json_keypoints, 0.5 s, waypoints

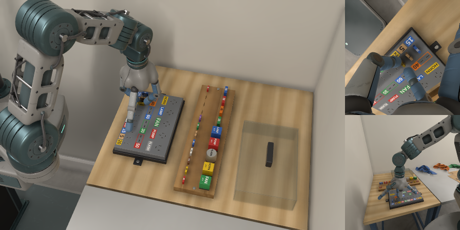R 369 251 859, 0 7 -100, 100 0 0, 13, tips 0 -16 157, 123 0 139, 0 16 157, -124 0 139. Base. Camera 675 -619 1833, -15 64 -75, 97 24 1
{"arm": {"points": [369.2, 243.0, 978.8, 352.4, 251.1, 859.1, 385.7, 251.1, 859.1], "thumb": [0.0, -16.4, 157.5], "index": [123.2, 0.0, 139.0], "middle": [0.0, 15.8, 157.2], "ring": [-123.6, 0.0, 138.6]}, "base": [0.0, 0.0, 0.000]}

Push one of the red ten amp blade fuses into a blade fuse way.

{"arm": {"points": [378.5, 250.5, 989.1, 362.3, 260.3, 869.4, 396.1, 257.2, 869.3], "thumb": [0.0, -16.0, 157.4], "index": [124.2, 0.0, 138.4], "middle": [0.0, 16.5, 157.3], "ring": [-124.4, 0.0, 138.3]}, "base": [0.7, 0.0, 0.000]}
